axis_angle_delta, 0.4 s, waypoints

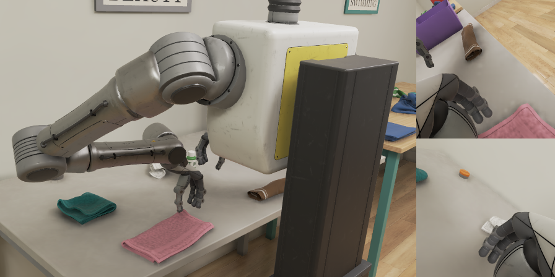R 470 -258 107, 2 11 -99, 97 24 5, 44, tips 14 21 134, 25 81 135, 6 81 135, -11 81 132. L 357 -62 57, -9 7 -99, -6 100 8, 48, tips 13 -19 134, 25 -83 136, 6 -84 135, -12 -84 131. Base. Camera -531 801 667, 66 -69 -31, -70 -71 7

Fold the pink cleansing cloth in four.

right position: 0.0 0.0 0.0; gripper: 4.4; thumb: 0.1 0.0 0.0; index: 0.0 -0.1 0.0; ring: 0.0 -0.1 0.0
left position: -1.0 -1.0 -0.9; rotation: 0.65 -0.27 -0.71 0.8; gripper: 4.9; thumb: 0.0 0.0 0.0; index: 0.0 0.0 0.0; middle: 0.0 0.0 0.0; ring: 0.0 0.0 0.0
base: 0.0 0.0 0.0
